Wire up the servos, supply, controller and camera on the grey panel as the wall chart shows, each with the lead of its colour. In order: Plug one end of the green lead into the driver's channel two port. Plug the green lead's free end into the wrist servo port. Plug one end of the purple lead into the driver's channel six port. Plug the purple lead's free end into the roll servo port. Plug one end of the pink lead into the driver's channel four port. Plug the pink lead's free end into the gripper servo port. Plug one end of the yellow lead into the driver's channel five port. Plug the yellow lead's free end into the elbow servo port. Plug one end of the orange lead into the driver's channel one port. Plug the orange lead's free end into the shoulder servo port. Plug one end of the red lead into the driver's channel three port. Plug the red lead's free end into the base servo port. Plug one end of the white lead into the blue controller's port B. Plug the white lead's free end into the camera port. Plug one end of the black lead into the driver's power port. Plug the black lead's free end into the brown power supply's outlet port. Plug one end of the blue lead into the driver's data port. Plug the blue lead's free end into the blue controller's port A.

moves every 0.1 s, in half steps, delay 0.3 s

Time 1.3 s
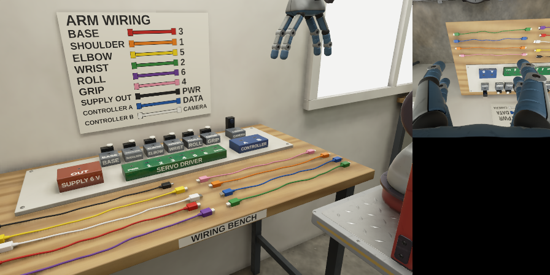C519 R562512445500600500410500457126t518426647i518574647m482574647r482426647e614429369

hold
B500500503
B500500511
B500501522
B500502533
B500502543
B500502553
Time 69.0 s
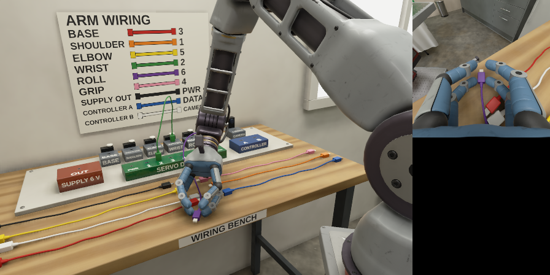C519 R491589386485552416402500518012t518487647i518515647m482515647r482485647e523472400

Rt500501499i500498499m500497499r500503499
Rt500507496i500489494m500486494r500514495
Rt500517490i500475485m500471486r500528487
Rt500526483i500464474m500460474r500540475
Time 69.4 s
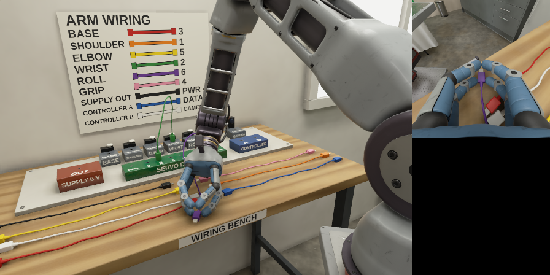C519 R491589386485552416402500518000t518494647i518508647m482515647r482485647e523472400

Rt500527481i500462471m500458471r500541472
Ri500463472r500541472
R500498500t500526482
R502484505504498500500m500459472
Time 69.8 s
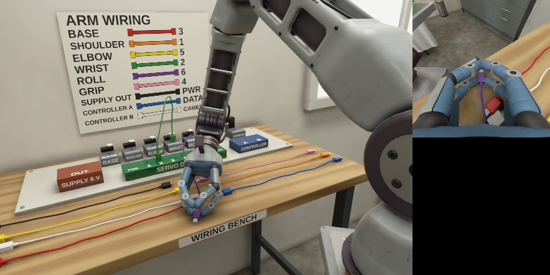C519 R491589386485552416402500518000t518496645i518505645m482513646r482487646e523472400

R500464512512496502500
R499446522519494503500
R499434531525490505500
R498422545529488505500
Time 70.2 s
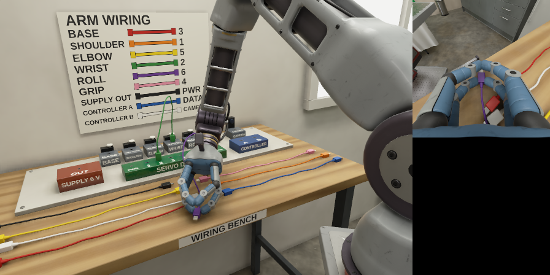C519 R492587387485554417401500517000t518496645i518506645m482512646r482487646e523471399

R499416552534488505500
R497416560537486504500
R496420562537486504500
R494424565537486504500
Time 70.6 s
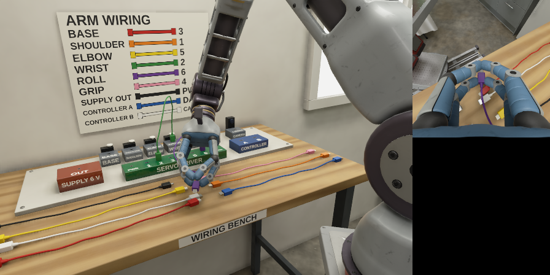C519 R491573395489568428401494510000t518496645i518506645m482512646r482487646e528459389

R497426567537486504500
R495428571537486504500
R495432571537488504500
R495436572537488504500
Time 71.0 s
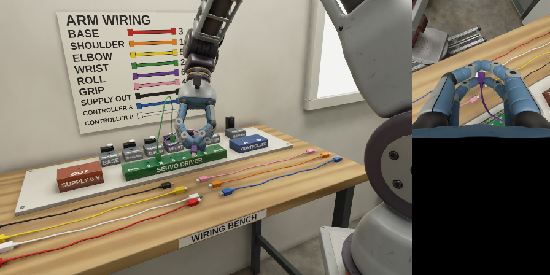C519 R490557409492585447401490497000t518496645i518506645m482512646r482487646e534448378

R495438572538486505500
R494444577538486505500
R496448578538486505500
R496458582537486504500
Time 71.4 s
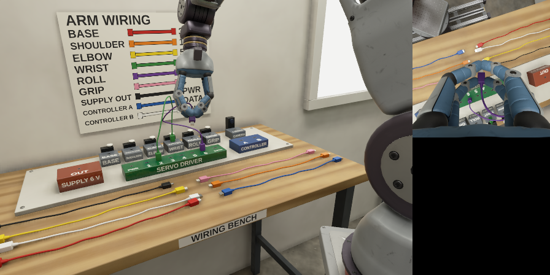C519 R490543425494595470402489485000t518496645i518506645m482512646r482487646e538443370

R495466584537486504500
R494482590537488507500
R496494594537488507500
R496504603537488504500
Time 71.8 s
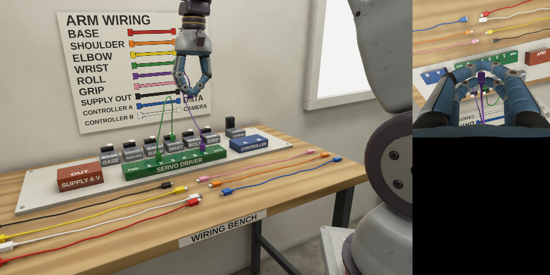C519 R489533442492600496404491472000t518496645i518506645m482512646r482487646e540441367

R494510606532488504500
R493518608525492505500
R494528606519494503500
R494556590511496501500
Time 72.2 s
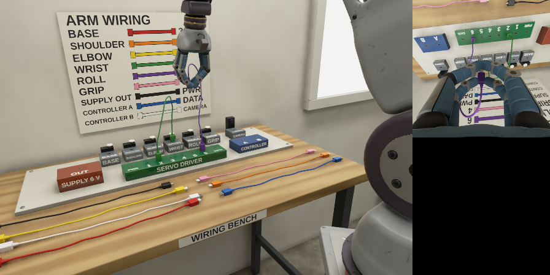C519 R488532463488597520408496462000t518496645i518506645m482512646r482487646e540442370

R497582567506498501500
R497604539
R498610517
R499610506
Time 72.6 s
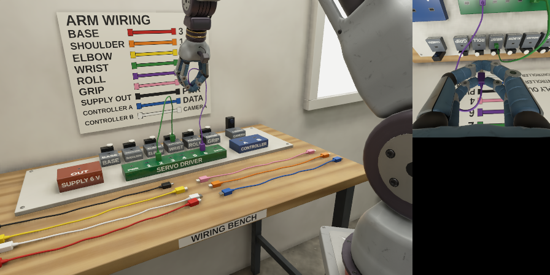C519 R487540483485594530409499458000t518496645i518506645m482512646r482487646e537450382

R501602503
R500588500
R500570500
R500548500
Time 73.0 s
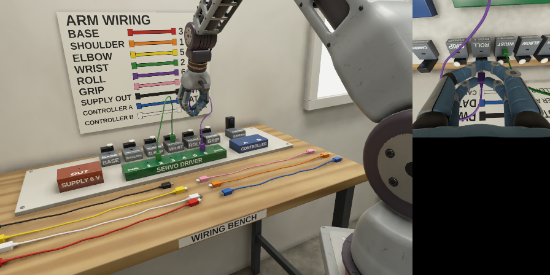C519 R486562487485594530409499458000t518496645i518506645m482512646r482487646e533458392

R500534500
R501516498
hold
hold
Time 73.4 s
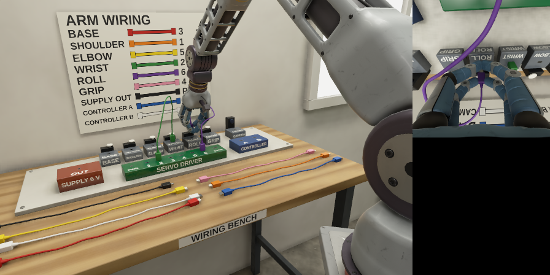C519 R486575488485594530409499458000t518496645i518506645m482512646r482487646e531464396

hold
R500500500
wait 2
R497502501501500498500
R496504503
R496508500
R498510499
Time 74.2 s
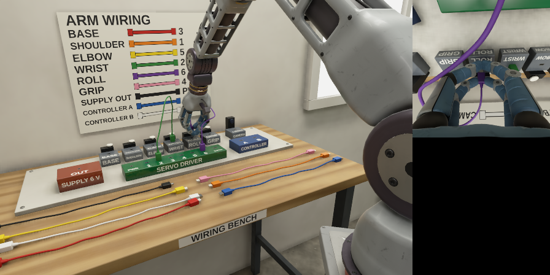C519 R486576487485594531409499458000t518496645i518506645m482512646r482487646e530464397

R498512499
R500512500
R500510500
R500510500496500498500
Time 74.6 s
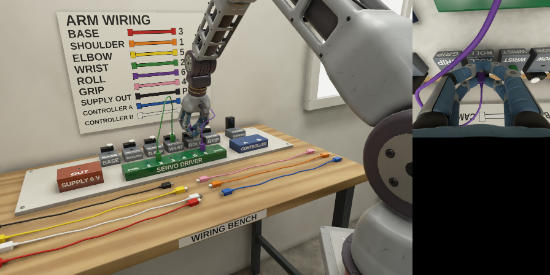C519 R486578488485594531409500458000t518496645i518506645m482512646r482487646e529465398

R501508498488500493500
R502508496476500489500
R503510495471500486500
R503512495473500487500
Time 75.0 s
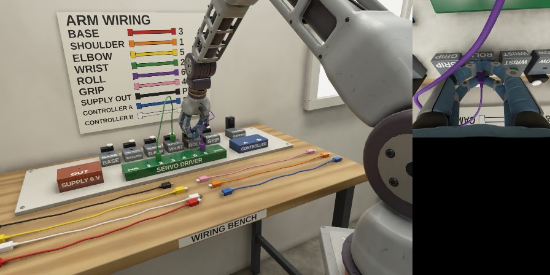C519 R486580488486594530409500458000t518496645i518506645m482512646r482487646e529466398

R503516495482502490500
R502516496
R501516498r500540473
R501520498
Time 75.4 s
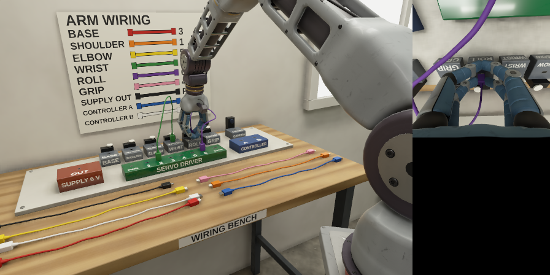C519 R486580486493599515409500458000t518496645i518506645m482512646r482487646e527472403

R501524498
R501526498
R502526496
R500500500500500500500r500540474
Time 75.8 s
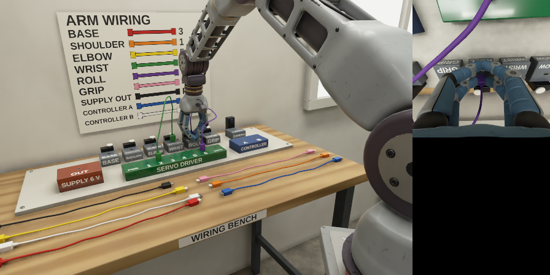C519 R486581486495599513409500458000t518496645i518506645m482512646r482488645e526474403

R500500500498500499500
hold
hold
hold
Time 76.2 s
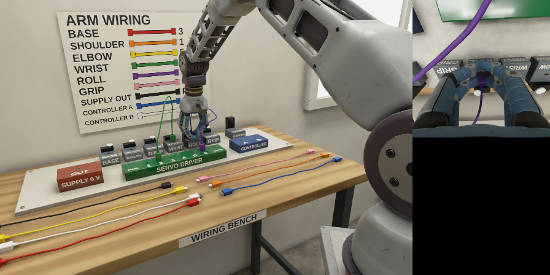C519 R486581486494599514409500458000t518496645i518506645m482512646r482488645e527473403

hold
R500500500500500500500
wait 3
Rt500525483
Rt500519487i500470479m500466479r500534479
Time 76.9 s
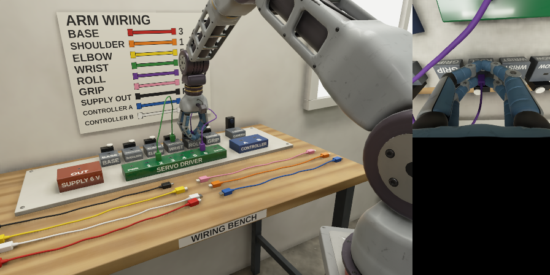C519 R486581486495599513409500458000t518496645i518506645m482512646r482487646e527473403

Rt500503496i500490493m500484492r500516493
Rt500488501i500509500m500502500r500498500
Rt500486502i500513502m500506501r500494501
Ri500513503m500506501r500494501
Rm500505501r500494501
Rm500502500r500498500
hold
